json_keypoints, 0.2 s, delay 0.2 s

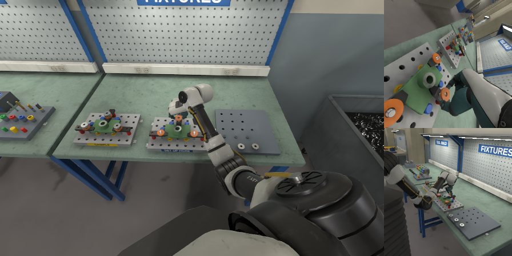R 572 -260 954, 31 -18 -93, 50 87 -1, 18, tips 15 24 124, 16 69 125, 6 45 63, -10 42 56, -22 42 51. Base. Head -30 50. Camera 60 -42 1535, 56 -32 -77, -50 -87 0
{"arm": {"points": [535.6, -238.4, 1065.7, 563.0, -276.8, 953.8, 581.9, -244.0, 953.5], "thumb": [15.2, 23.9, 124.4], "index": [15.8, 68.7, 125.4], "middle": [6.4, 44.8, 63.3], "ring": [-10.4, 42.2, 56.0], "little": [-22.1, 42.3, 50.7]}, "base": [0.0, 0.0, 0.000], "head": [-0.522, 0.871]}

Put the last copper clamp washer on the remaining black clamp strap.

{"arm": {"points": [535.0, -238.4, 1055.1, 566.2, -270.2, 943.1, 577.5, -250.4, 942.9], "thumb": [16.3, 37.5, 121.4], "index": [17.1, 56.1, 122.2], "middle": [6.4, 44.8, 63.2], "ring": [-10.6, 42.4, 55.9], "little": [-21.7, 42.3, 50.5]}}
